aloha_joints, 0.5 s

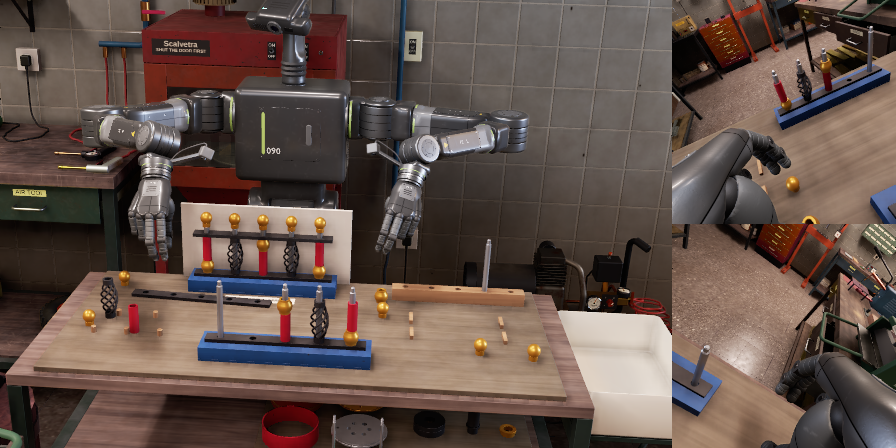R joints 95 38 -86 81 68 -66 49, 625 -184 1093, 2 8 -100, 100 0 2, 48, tips 15 15 124, 24 79 125, 7 79 125, -10 40 66, -21 40 59. L joints 92 80 -91 131 65 -55 65, 405 250 1043, 2 -30 -95, -100 -1 -2, 59, tips 15 -10 125, 23 -83 126, 6 -84 125, -10 -40 66, -21 -40 59. Torso joints 343. Base. Camera 2193 250 1755, -93 -6 -35, -7 100 3
[1.602, 1.402, -1.596, 2.292, 1.143, -0.957, 1.139, 0.61, 0.015, -0.010, 0.125, 0.023, -0.083, 0.126, 0.006, -0.084, 0.125, -0.010, -0.040, 0.066, -0.021, -0.040, 0.059, 1.659, 0.660, -1.505, 1.414, 1.185, -1.160, 0.857, 0.50, 0.015, 0.015, 0.124, 0.024, 0.079, 0.125, 0.007, 0.079, 0.125, -0.010, 0.040, 0.066, -0.021, 0.040, 0.059, 0.343, 0.000, 0.000, 0.000]

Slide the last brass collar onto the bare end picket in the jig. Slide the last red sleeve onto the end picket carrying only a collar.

[1.407, 1.422, -1.764, 2.215, 0.844, -0.584, 1.296, 0.62, 0.015, -0.010, 0.125, 0.023, -0.084, 0.126, 0.006, -0.084, 0.126, -0.010, -0.040, 0.066, -0.021, -0.040, 0.059, 1.545, 0.829, -1.605, 1.530, 1.035, -0.997, 0.874, 0.51, 0.015, 0.015, 0.124, 0.024, 0.079, 0.126, 0.007, 0.079, 0.125, -0.010, 0.040, 0.065, -0.022, 0.040, 0.058, 0.343, 0.000, 0.000, 0.000]
